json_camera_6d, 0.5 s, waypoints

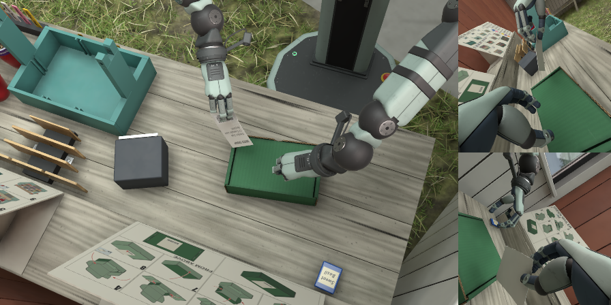R -9 -87 1027, 7 74 67, 12 66 -74, 10, tips 12 27 104, 19 49 105, 5 50 105, -8 34 54. L 146 34 1018, 12 24 96, 99 -6 -10, 40, tips 12 -13 105, 20 -66 105, 5 -66 105, -8 -34 56. Base. Camera 1111, -10 -36 -93
{"right": {"position": [-0.009, -0.087, 1.027], "rotation": [0.990, -0.135, 0.045, 0.124, 0.661, -0.740], "gripper": 0.010, "thumb": [0.012, 0.027, 0.104], "index": [0.019, 0.049, 0.105], "middle": [0.005, 0.050, 0.105], "ring": [-0.008, 0.034, 0.054]}, "left": {"position": [0.146, 0.034, 1.018], "rotation": [-0.032, -0.968, 0.249, 0.993, -0.060, -0.105], "gripper": 0.040, "thumb": [0.012, -0.013, 0.105], "index": [0.020, -0.066, 0.105], "middle": [0.005, -0.066, 0.105], "ring": [-0.008, -0.034, 0.056]}, "base": [0.000, 0.000, 0.000]}

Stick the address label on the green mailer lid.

{"right": {"position": [0.037, -0.066, 1.014], "rotation": [0.965, 0.072, 0.253, 0.157, 0.616, -0.772], "gripper": 0.010, "thumb": [0.013, 0.027, 0.104], "index": [0.019, 0.048, 0.104], "middle": [0.005, 0.050, 0.105], "ring": [-0.008, 0.034, 0.054]}, "left": {"position": [0.161, 0.056, 1.004], "rotation": [-0.011, -0.969, 0.246, 0.992, -0.041, -0.115], "gripper": 0.040, "thumb": [0.013, -0.013, 0.105], "index": [0.020, -0.066, 0.105], "middle": [0.005, -0.066, 0.105], "ring": [-0.008, -0.034, 0.055]}, "base": [0.000, 0.000, 0.000]}
